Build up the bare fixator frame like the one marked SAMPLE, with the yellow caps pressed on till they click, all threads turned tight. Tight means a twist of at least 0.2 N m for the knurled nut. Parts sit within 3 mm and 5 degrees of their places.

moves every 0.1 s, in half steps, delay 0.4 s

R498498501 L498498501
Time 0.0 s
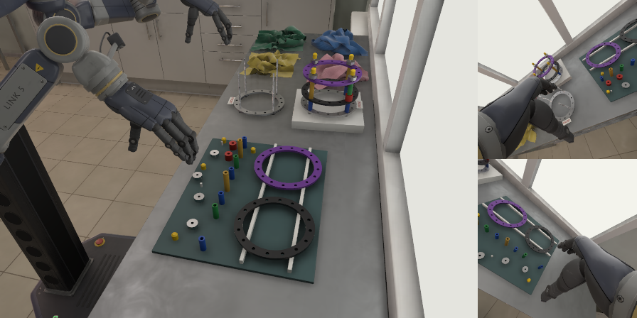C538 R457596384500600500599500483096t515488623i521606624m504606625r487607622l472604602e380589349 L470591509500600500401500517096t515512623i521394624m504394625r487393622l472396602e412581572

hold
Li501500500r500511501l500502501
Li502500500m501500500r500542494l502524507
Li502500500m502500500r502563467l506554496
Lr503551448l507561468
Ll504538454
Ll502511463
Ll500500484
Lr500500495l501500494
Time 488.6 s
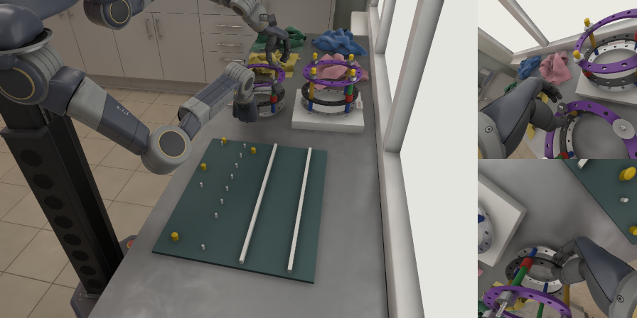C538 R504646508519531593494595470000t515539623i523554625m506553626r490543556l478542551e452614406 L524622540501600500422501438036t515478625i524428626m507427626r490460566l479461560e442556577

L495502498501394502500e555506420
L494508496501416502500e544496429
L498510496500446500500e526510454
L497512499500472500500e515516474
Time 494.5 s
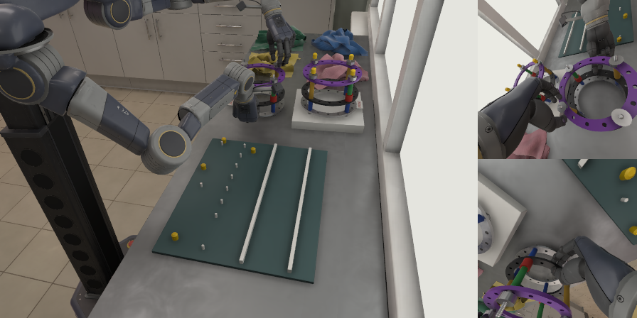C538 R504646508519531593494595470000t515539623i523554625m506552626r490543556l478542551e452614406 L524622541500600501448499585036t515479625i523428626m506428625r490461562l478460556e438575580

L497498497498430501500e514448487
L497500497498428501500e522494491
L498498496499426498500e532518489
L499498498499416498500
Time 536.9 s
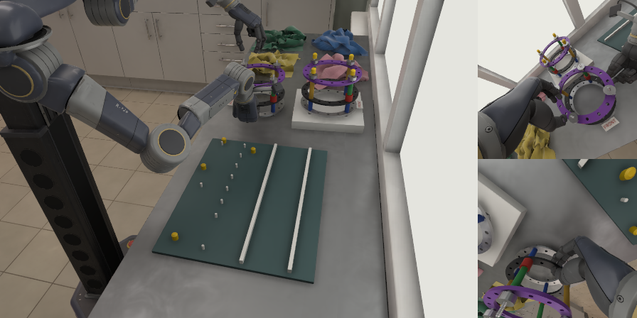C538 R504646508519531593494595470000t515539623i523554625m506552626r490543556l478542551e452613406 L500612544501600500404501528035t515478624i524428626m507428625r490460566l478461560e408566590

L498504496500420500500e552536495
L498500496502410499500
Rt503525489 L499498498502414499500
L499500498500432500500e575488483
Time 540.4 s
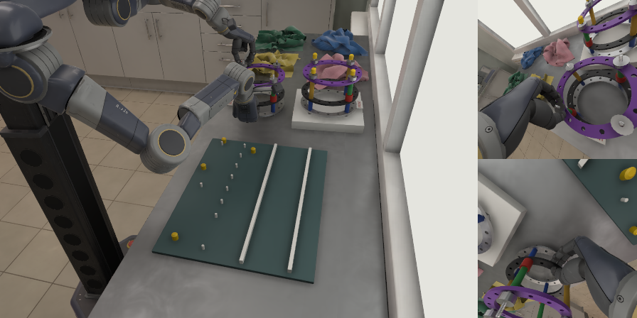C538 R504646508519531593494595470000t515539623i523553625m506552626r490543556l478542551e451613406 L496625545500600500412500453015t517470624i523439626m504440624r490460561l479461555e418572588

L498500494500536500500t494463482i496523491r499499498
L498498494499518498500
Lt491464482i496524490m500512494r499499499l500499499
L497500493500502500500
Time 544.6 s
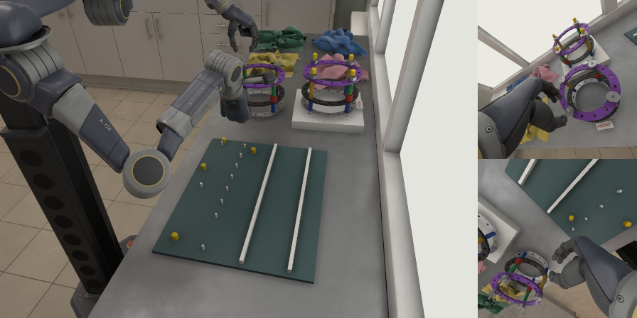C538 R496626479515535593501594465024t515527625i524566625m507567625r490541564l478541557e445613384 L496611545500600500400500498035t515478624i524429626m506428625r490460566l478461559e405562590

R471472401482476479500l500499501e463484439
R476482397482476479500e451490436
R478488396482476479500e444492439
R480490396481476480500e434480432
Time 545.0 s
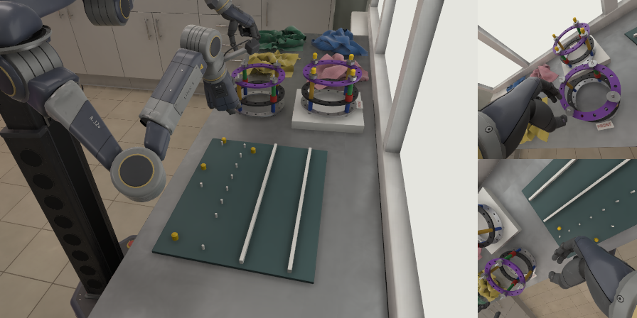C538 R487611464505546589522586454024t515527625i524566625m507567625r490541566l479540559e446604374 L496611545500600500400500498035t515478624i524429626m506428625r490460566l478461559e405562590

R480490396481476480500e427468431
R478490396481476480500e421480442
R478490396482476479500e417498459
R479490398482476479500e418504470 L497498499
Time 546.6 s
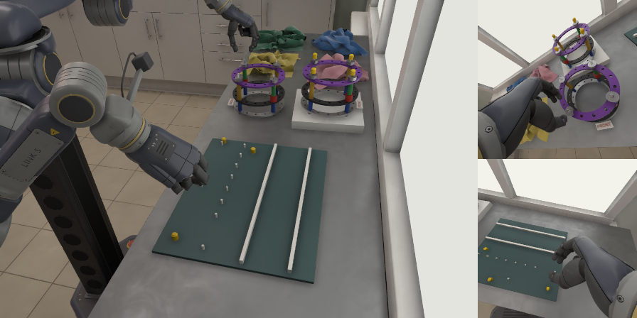C538 R468602372498588548592521466024t515527625i524566625m507567625r490540566l478539560e385602345 L496611545500600500400500498035t515478624i524429626m506428625r490460566l478461559e405562590

R489496453492490491500
R494498475496494495500
R497498493497498499500
hold
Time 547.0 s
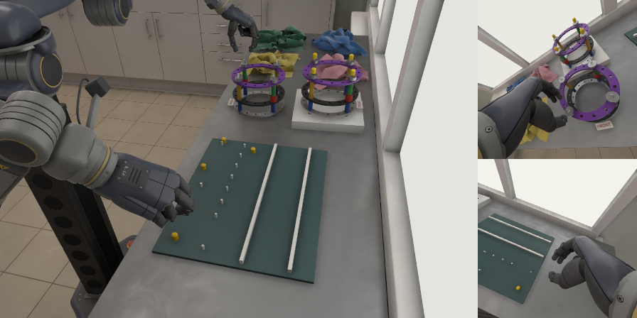C538 R464601351503593537598505479024t515527625i524566625m507567625r490540566l478539560e379604347 L496611544500600500400500498035t515478624i524429626m506428625r490460566l478461559e405562590

hold
hold
hold
R497500503 L499498503
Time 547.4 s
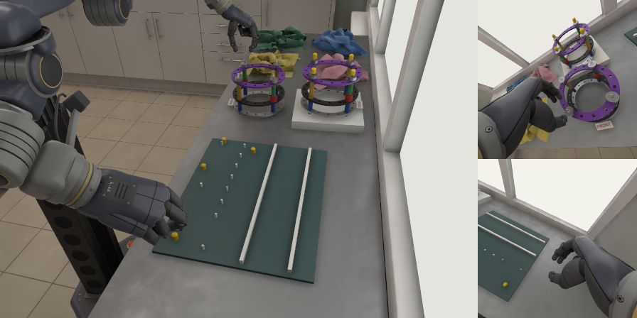C538 R462601344506594534599500483024t515527625i524566625m507567625r490540566l478539560e378604347 L496611544500600500400500498035t515478624i524429626m506428625r490460566l478461559e405562590

L500500504
hold
hold
hold
R498498501 L498498479t500496500i500505500m500504500
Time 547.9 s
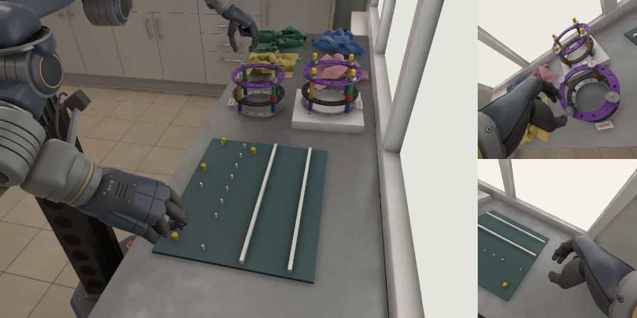C538 R462601344506594534599500483024t515527625i524566625m507567625r490540566l478539560e378604347 L496611545500600500400500498035t515478624i524429626m506428625r490460566l478461559e405562590

L499496457500496500500t500495500m500505500
L503496431m500505500
L503500410500496500500t500492498i499504499m500504499r500500499l500500499e579486486
L503506399500496500500t500499500i500500499m500501500r500501500l501500500e598486474
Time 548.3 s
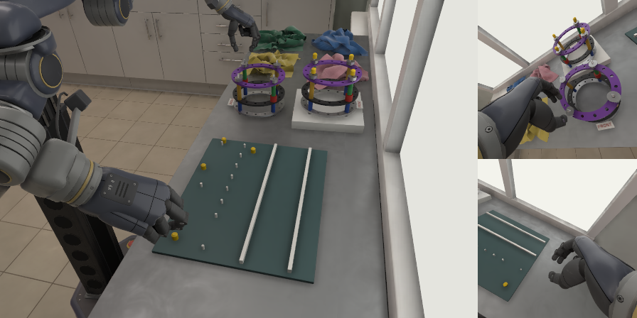C538 R462601345506594534599500483024t515527625i524566625m507567625r490540566l478539560e378604347 L496611545500600500400500498035t515478624i524429626m506428625r490460566l478461559e405562590

L504514396500494500500i500499500r500500501e605490466
L504524396500494500500r500500501e611504455
L503532399500494500500e608510448
L504538401e605516434
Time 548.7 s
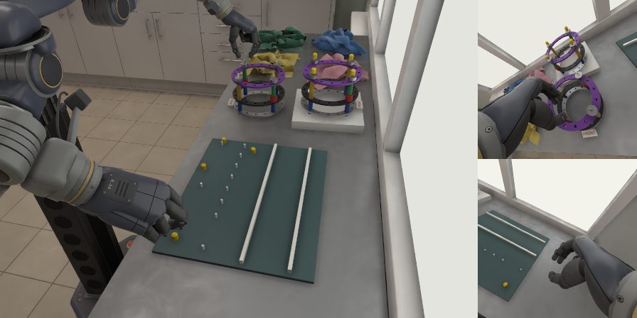C538 R462601345506594534599500483024t515527625i524566625m507567625r490540566l478539560e378604347 L497611528500600500400500495022t515471624i523435625m506434625r490460566l478461559e417560588

L502542403500496500500e598520424
L502544403498494501500e590528416
L502542403498494501500e582532411
L502542403499496498500e570530403
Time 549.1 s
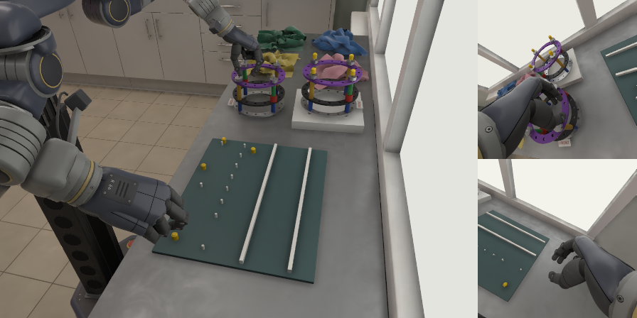C538 R462601345506594534599500483024t515527625i524566625m507567625r490540566l478539560e378604347 L498617505500600501400500491025t515473624i524433625m506433625r490460567l479461559e441560579

L502544403499496498500e561530398
L502542408500494500500
L503540414
L502542432500496500500
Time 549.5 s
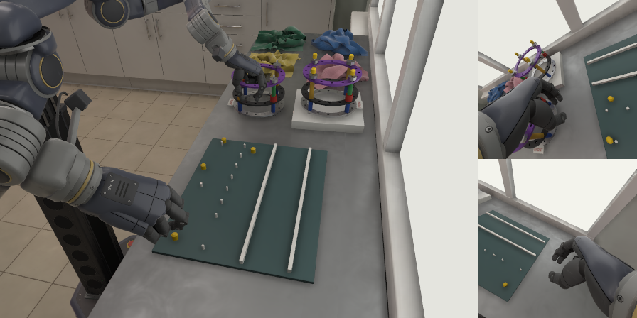C538 R462601344505594534599500483024t515527625i524566625m507567625r490540566l478539560e378604347 L499627483500600500401500487025t515473624i524433625m506433625r490460567l479461559e461565561

L500542454e513522449
L499538477
L500528494
L498516501
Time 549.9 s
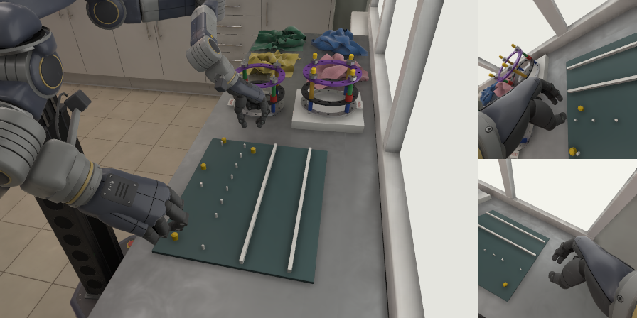C538 R462601344506594534599500483024t515527625i524566625m507567625r490540566l478539560e378604347 L500637463500600501401500484025t515473624i524433625m506433625r490460567l479461559e472573539

hold
hold
hold
L499516503499498498500
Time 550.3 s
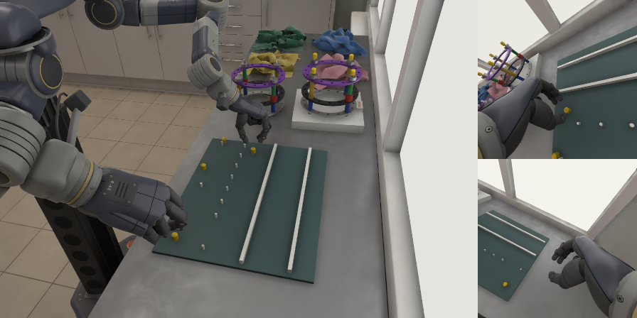C538 R462601344506594534599500483024t515527625i524566625m507567625r490540566l478539560e378604347 L501644458500600501401500483025t515473624i524433625m506433625r490460567l479461559e473577531

L500534504
L499538503498500501500
L499528503
L499516503
hold
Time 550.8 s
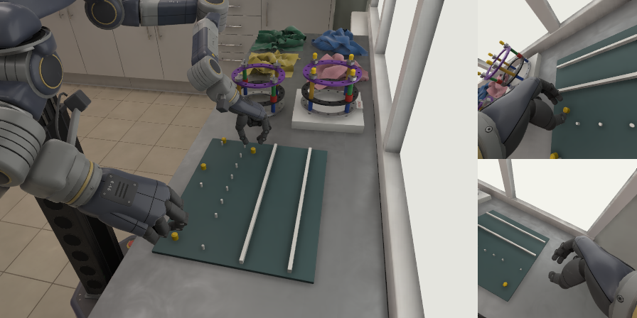C538 R462601344506594534599500483024t515527625i524566625m507567625r490540566l478539560e378604347 L501646458500600500402500482025t515473624i524433625m506433625r490460567l479461559e473579531

hold
hold
Lt500495500i500505500m500505500
hold
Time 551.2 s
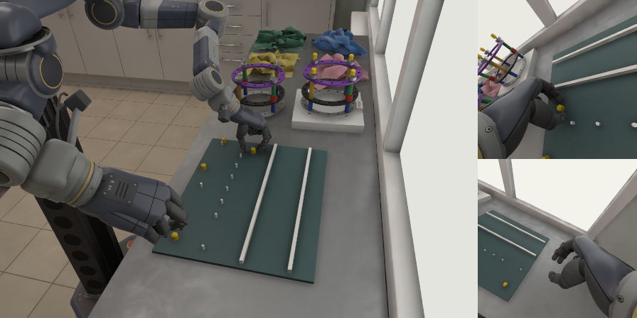C538 R462601344506594534599500483024t515527625i524566625m507567625r490540566l478539560e378604347 L501653458500600500402500482025t515473624i524433625m506433625r490460567l479461559e472583530

Lt500495500i500505500m500505500
Lt500496500i500505500m500505500
Lt500496500i500505500m500505500
Lt500496500i500506500m500505500
Lt500496500i500506500m500505500
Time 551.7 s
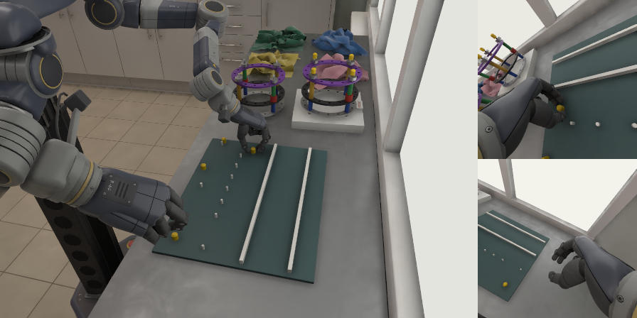C538 R462601344506594534599500483024t515527625i524566625m507567625r490540566l478539560e378604347 L501653458500600500402500482017t515469624i524437625m506438625r490460567l479461559e472583530

Lt500501500i500506500m500500499
Lt500497499i500502499m500502499
Lt500492497i499502498m500504498r500500498l500500499
Lt501488496r500500497l500500497
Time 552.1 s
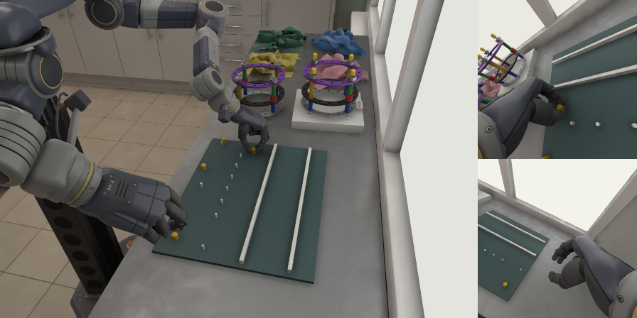C538 R462601344506594534599500483024t515527625i524566625m507567625r490540566l478539560e378604347 L501653458500600500402500482008t515466625i524443626m506442626r490460567l479461559e472583530

Lt501490497i499503499
L496486502m499505498r500500497l501500497e503488497
L496466502t500492498i499505499r500500497e504476500
L500442506r500500497l501499498e504468505
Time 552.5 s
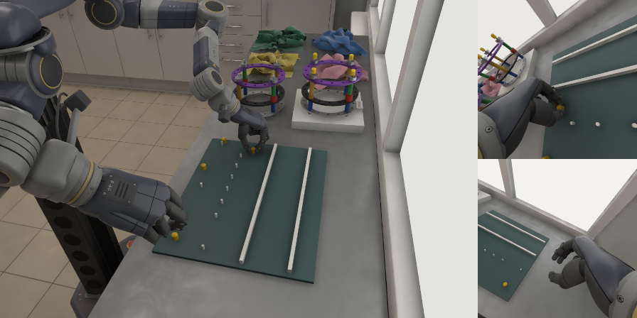C538 R462601344506594534599500483024t515527625i524566625m507567625r490540566l478539560e378604347 L501653458500600500402500482007t515465624i524445625m507443625r490460566l479461559e472583530

L501420513500498500500r500500497l500500498e503462516
L506416534500496500500e497458534
L514430564500496500500t501491497r500499497l500500498e486460560
L521444585500496500500t501490497i499504498e475466580
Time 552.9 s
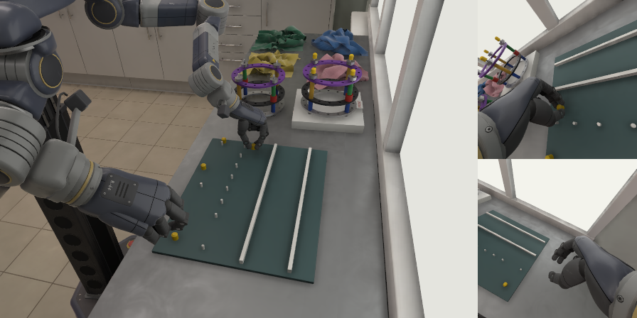C538 R462601344506594534599500483024t515527625i524566625m507567625r490540566l478539560e378604347 L501648458500600500402500482006t515465624i524445626m506443626r490460562l479461555e473580531

L525452596500496500500t501491498e467470581
L526456598500496500500r499499499l500499499e461474582
L524458596500496500500e454478576
L524458596500496500500r500499499l500499499e450474571
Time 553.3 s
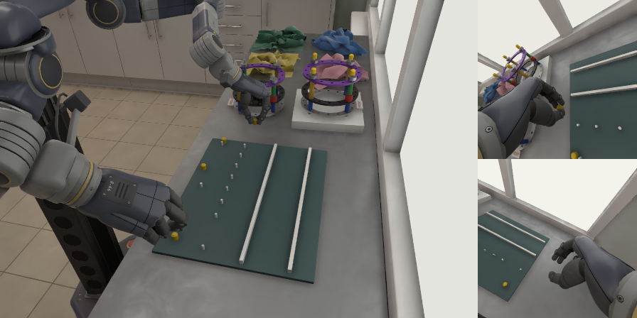C538 R462601344506594534599500483024t515527625i524566625m507567625r490540566l478539560e378604347 L504631468500600500402500480006t515465624i524445626m506443626r490460559l479460553e472571539

L525458596500496500500e447474566
L526460598500494500500
L524462598r500499499l500499500
L524468598500496500500e445488549
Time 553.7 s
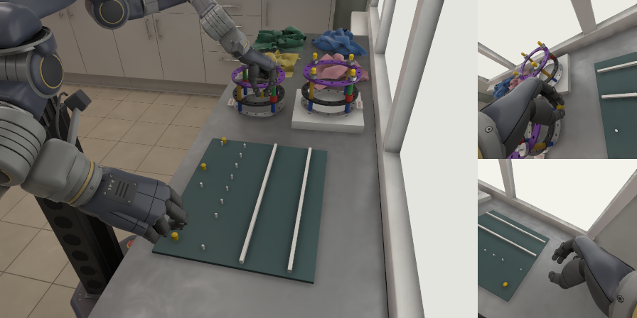C538 R462601345506594534599500483024t515527625i524566625m507567625r490540566l478539560e378604347 L510622489500600500403500477006t515465625i524445625m506443626r490459557l479459552e463565557

L526474602500494500500e449486539
L526482602502494499500
L524492598502496499500
L523502586500496500500e464508524
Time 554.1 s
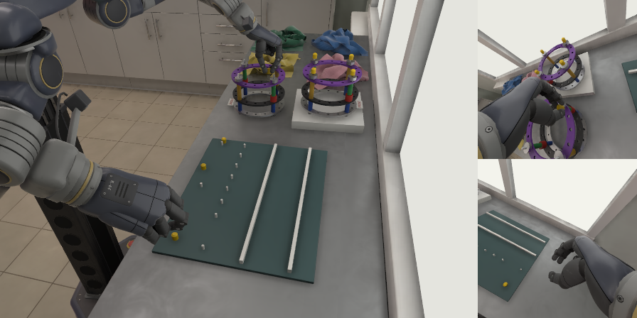C538 R462601345506594534599500483024t515527625i524566625m507567625r490540566l478539560e378604347 L516613510500600500404500474006t515465625i524445625m506443626r490458557l478459551e451561571

L519512570
L511520547500498500500t500490497
L503526523t500491497i499503499
L498522505
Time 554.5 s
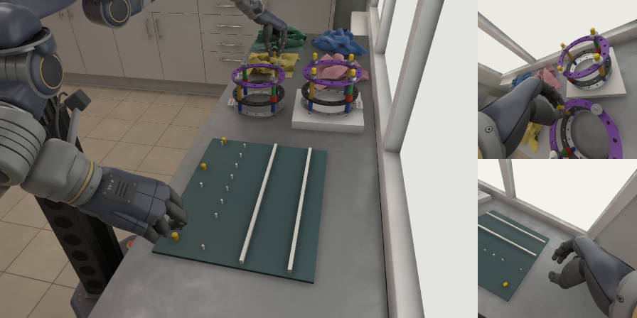C538 R462601345506594534599500483024t515527625i524566625m507567625r490540566l478539560e378604347 L522610532500600500405500470006t515465625i524445625m506443626r490458556l478458551e440561579

L498510501
Lt500492497
hold
hold
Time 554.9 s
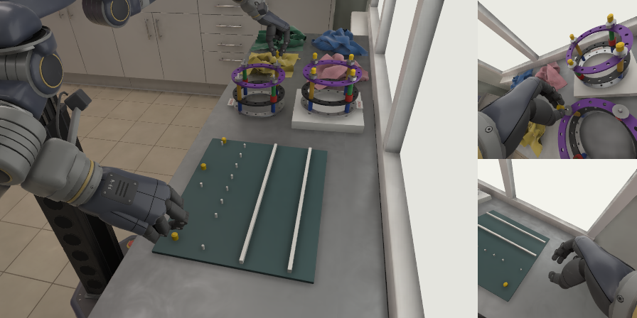C538 R462601345506594534599500483024t515527625i524566625m507567625r490540566l478539560e378604347 L524615540500600500405499469006t515465625i524444625m506443626r490458556l478458551e436564581

L497500499
L497504497
L494508496499498498500
L495508498
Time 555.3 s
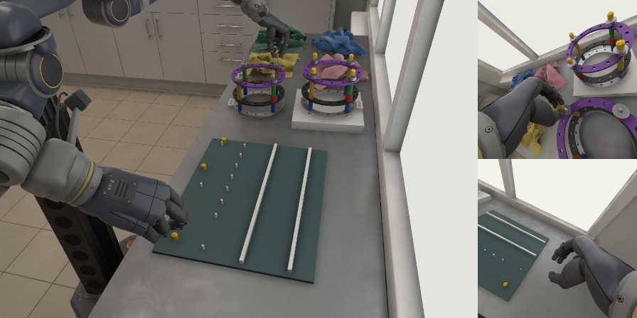C538 R462601345506594534599500483024t515527625i524566625m507567625r490540566l478539560e378604347 L524616540500600500405500469006t515465624i523444625m506443626r490458556l478458551e436564581

L498506501500500500500
L498506501
L498508501
L498508501
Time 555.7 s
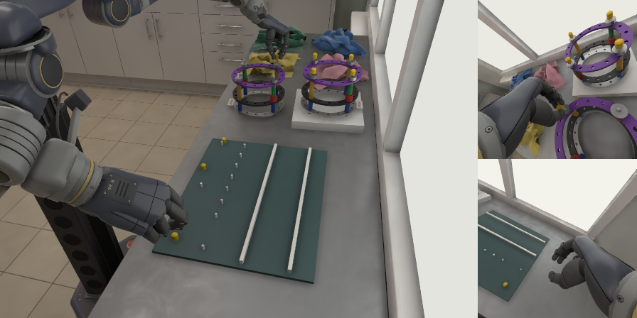C538 R462601345506594534599500483024t515527625i524566625m507567625r490540566l478539560e378604347 L524617540500600500405500468006t515465624i523444625m506443626r490458556l478458551e436565581

L497506499
hold
hold
hold
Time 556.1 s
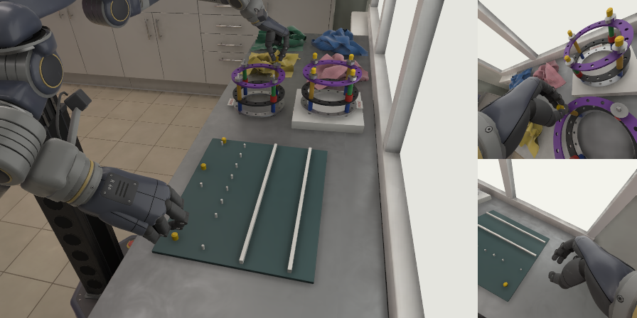C538 R462601345506594534599500483024t515527625i524566625m507567625r490540566l478539560e378604347 L524619540500600500405500468006t515465624i523444625m506443626r490458556l478458551e436566581

Lt500497499i500502499m500502499
Lt500501500i500499500m500499500
Lt500502500i500498500m500498500
Lt500503500i500497500m500497500
Lt500504500i500496500m500496500
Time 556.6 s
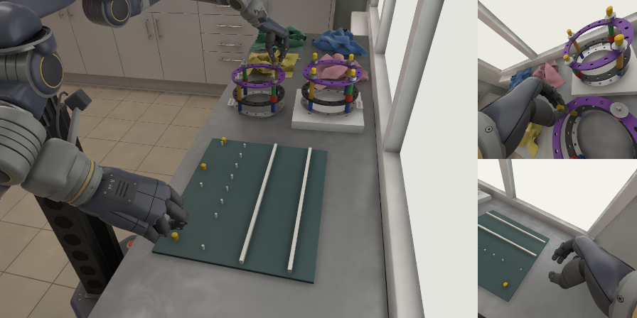C538 R462601345506594534599500483024t515527625i524566625m507567625r490540566l478539560e378604347 L524619540500600500405500468006t515464624i523444625m506443626r490458556l478458551e437567581

Lt500507500i500491500m500492499r500501502l500502502
Lt500505500r500502506l500501503
Lm500496500l500501503
hold
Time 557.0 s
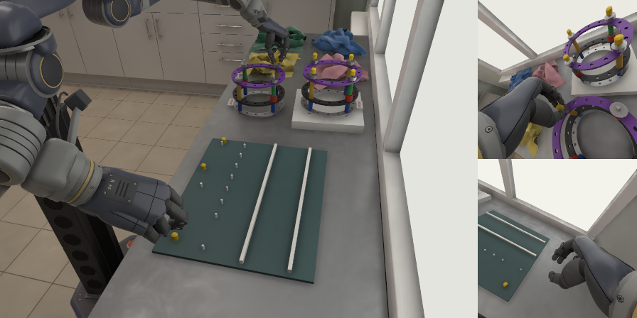C538 R462601345506594534599500483024t515527625i524566625m507567625r490540566l478539560e378604347 L524619540500600500405500468011t515466624i524442625m506440626r490458556l478458551e437567581

Lr500500502l501502503
Lr500500502l501502503
L498494501r500500502l501501503
L496480502r500500502e498484501
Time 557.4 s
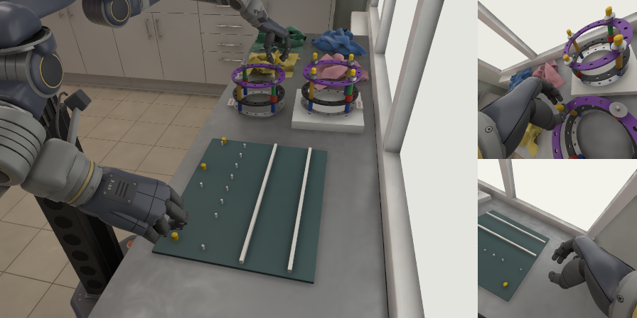C538 R462601345506594534599500483024t515527625i524566625m507567625r490540566l478539560e378604347 L524619539500600500405500468024t515472624i524434625m506433625r490460561l478460554e437567581

L495466498500502500500r500500502l500500502e498476501
L484464477500504500500e500480500
L469470452500506500500l500500501e507480495
L458488431500508500500
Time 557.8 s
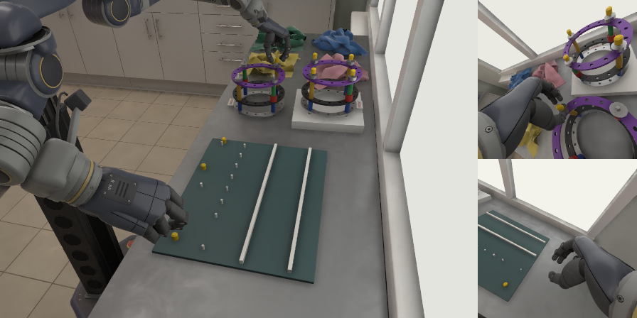C538 R462601345506594534599500483024t515527625i524566625m507567625r490540566l478539560e378604347 L524619540500600500405500468025t515473624i524433625m506433625r490460564l479462557e437566581

L450512417500508500500
L447524412500508500500e530506483
L448526413500508500500e537506475
L446526414500508500500e542508471
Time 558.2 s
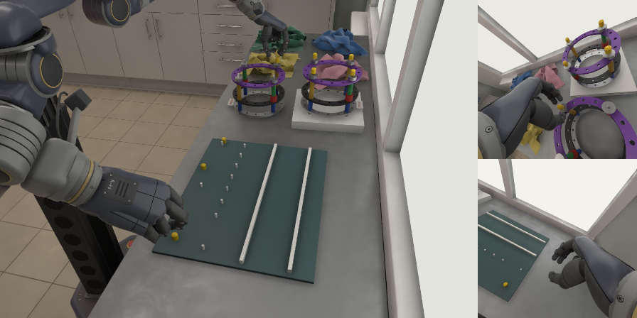C538 R462601345506594534599500483024t515527625i524566625m507567625r490540566l478539560e378604347 L521612534500600500404500471025t515473624i524433625m506433625r490460566l479462559e437562581

L446526414498506501500e548514464
L446524414498506501500e552512458
L445526412500508500500e558512447
L447526412500508500500e562516441
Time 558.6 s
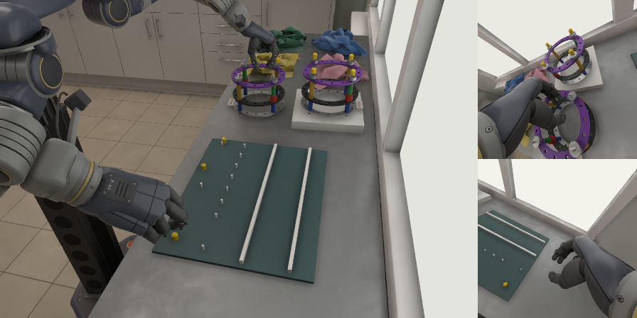C538 R462601345506594534599500483024t515527625i524566625m507567625r490540566l478539560e378604347 L510616515501600500403501477025t515473624i524433625m506433625r490460566l479461559e443562578

L448526413501508502500e560520431
L446526414501508502500e558524426
L446526414500508500500e554526416
L446524414498508501500e547522406
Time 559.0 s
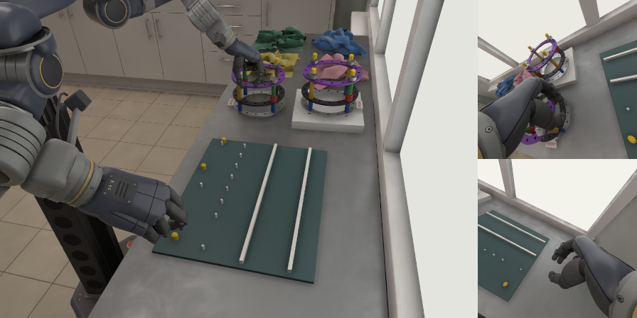C538 R462601345506594534599500483024t515527625i524566625m507567625r490540566l478539560e378604347 L498622496501600500402501482025t515473624i524433625m506433625r490460566l479461559e454565568

L446524414498506501500e541524402
L448524413500506500500e534528396
L447526416500508500500e525524394
L448526418500508500500
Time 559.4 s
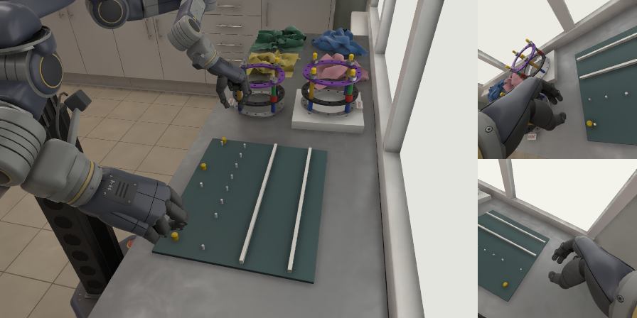C538 R462601344506594534599500483024t515527625i524566625m507567625r490540566l478539560e378604347 L487628477500600500401500488025t515473624i524433625m506433625r490460566l479461559e467570551

L452524423500508500500
L460526437498506501500
L471532456498506501500e495520448
L482534477e496514469
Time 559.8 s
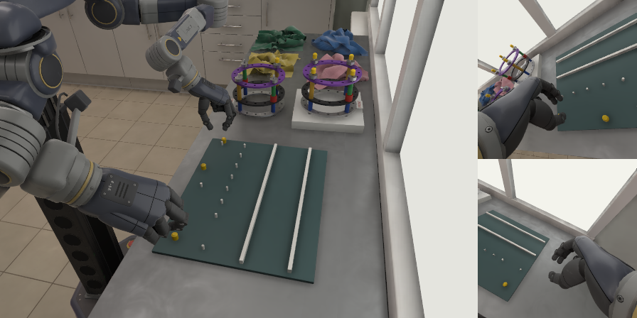C538 R462601344506594534599500483024t515527625i524566625m507567625r490540566l478539560e378604347 L475634457500600500400500493025t515473624i524433625m506433625r490460566l479461559e474575529

L492530492e497512488
L497520499
L499506503499502498500
hold
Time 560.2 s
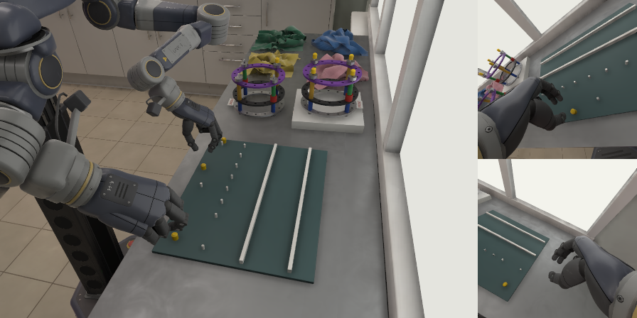C538 R462601344506594534599500483024t515527625i524566625m507567625r490540566l478539560e378604347 L466640443500600500400500498025t515473624i524433625m506433625r490460566l479461559e474581512

L499498503500500500500
hold
hold
L499514503
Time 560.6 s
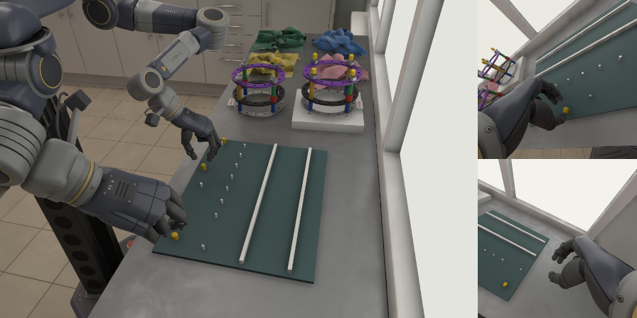C538 R462601345506594534599500483024t515527625i524566625m507567625r490540566l478539560e378604347 L466645441500600500400500499025t515473624i524433625m506433625r490460566l479461559e474583510

L499532503
L499536503
L499532503
L499518503
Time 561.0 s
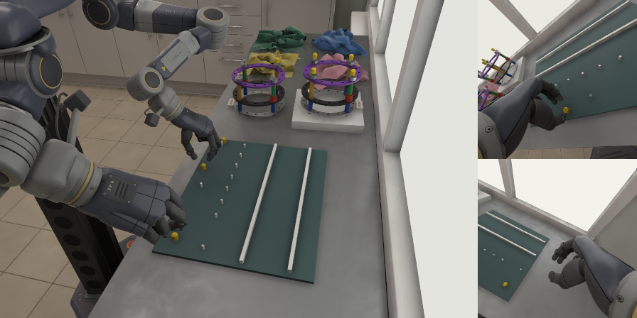C538 R462601344506594534599500483024t515527625i524566625m507567625r490540566l478539560e378604347 L466645441500600500400500499025t515473624i524433625m506433625r490460566l479461559e474583510

hold
hold
Lt500498500i500503500m500503500
L498500501t500496500i500505500m500505500
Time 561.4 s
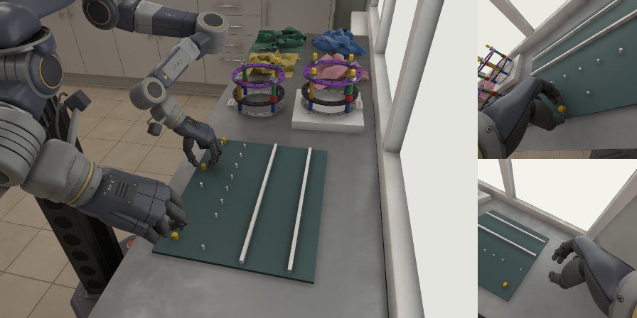C538 R462601344506594534599500483024t515527625i524566625m507567625r490540566l478539560e378604347 L466652441500600500400500499025t515473624i524433625m506433625r490460566l479461559e473586510

Li500505500m500505500
Lt500496500i500505500m500506500
Lt500497500i500505500m500505500
L497498503t500497500i500505500m500506500
Lt500497501i500506500m500506500
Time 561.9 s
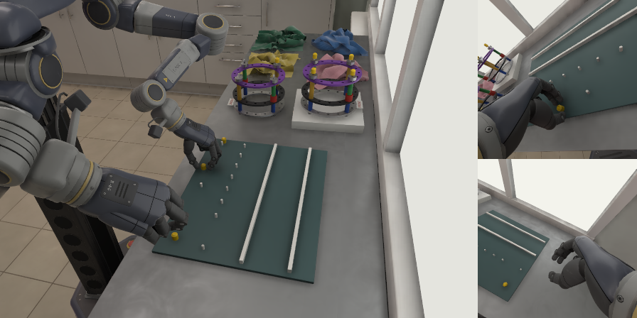C538 R462601344506594534599500483024t515527625i524566625m507567625r490540566l478539560e378604347 L466653441500600500400500499019t515470624i524437625m506436626r490460566l479461559e473587510

Lt500496501i500506500m500506500
Lt500501500i500506500m500500499
Lt500495498i499502499m500503498
Lt501490496i499502498m500505497r500500498l500499499
